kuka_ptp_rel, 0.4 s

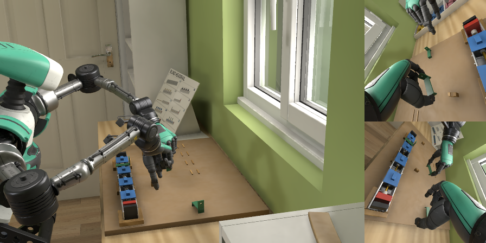R joints 97 71 -68 112 106 -67 -39, 523 -204 139, 16 -4 -99, 26 97 0, 41, tips 15 9 125, 15 85 126, 6 44 74, -10 40 66, -21 39 59. L joints 126 37 -110 103 96 -35 0, 573 -6 103, 16 -6 -99, -43 89 -12, 32, tips 15 -12 124, 16 -75 125, 6 -45 63, -10 -42 56, -22 -41 51. Torso joints 121. Base. Camera 396 -1399 686, 16 94 -30, 98 -18 -4

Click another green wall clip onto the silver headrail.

R: PTP_REL {A1 -0.13, A2 0.04, A3 -0.07, A4 -0.02, A5 0.00, A6 0.11, A7 -0.10}
R: GRIP(40.6)
L: PTP_REL {A1 5.96, A2 -6.36, A3 0.27, A4 13.49, A5 -26.84, A6 -16.80, A7 57.59}
L: GRIP(17.2)
L: SET_ring({ring_x -0.4, ring_y -1.1, ring_z -1.0})
